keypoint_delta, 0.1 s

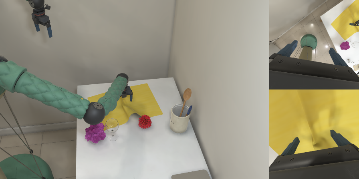R -76 1406 1413, 0 100 1, 96 0 28, 108. L -569 908 1531, 0 100 0, 80 0 -60, 110. Camera 1446, 0 67 74, 100 -1 0

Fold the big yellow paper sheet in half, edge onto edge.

R501496500499499500499500500 L500500500500500500500500500
